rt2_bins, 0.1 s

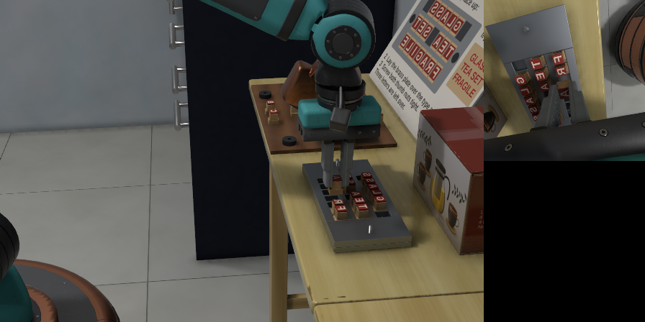R 672 -24 67, 0 0 -100, -98 -19 0, 14. Camera 613 -1014 606, -7 88 -46, 100 7 -2

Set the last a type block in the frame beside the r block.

0 128 128 126 124 124 128 255
